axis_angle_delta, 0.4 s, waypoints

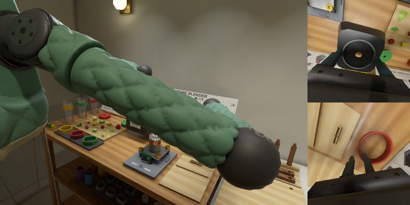R 530 -710 65, 0 0 -100, 90 43 0, 26. L 658 -332 190, 1 0 -100, 32 95 0, 96. Base. Camera -314 -654 524, 93 25 -28, 27 -96 3

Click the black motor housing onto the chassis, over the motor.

right position: -0.1 0.0 0.0; rotation: 0.43 0.89 -0.11 0.8
left position: -2.8 -1.7 9.2; rotation: 0.03 1.00 -0.07 0.4; gripper: 8.8
base: 0.0 0.0 0.0
